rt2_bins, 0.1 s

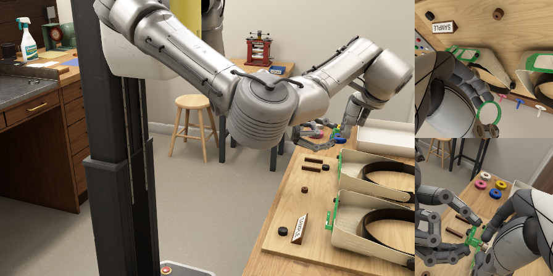R 548 17 1051, -28 0 -96, -5 100 1, 6, tips 17 35 122, 19 68 124, 7 47 71, -11 44 64. L 517 35 1034, 99 10 -9, -2 76 65, 30, tips 14 -25 134, 26 -70 135, 7 -71 136, -11 -47 60. Base. Camera 571 -1009 1466, -33 85 -40, 93 36 0

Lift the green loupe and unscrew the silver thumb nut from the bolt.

0 128 127 128 110 126 129 238 128 128 128 128 128 128 128 128 130 128 128 130 129 130 133 173 131 124 219 129 126 127 128 130 127 128 130 127 128 128 128 128 128 128
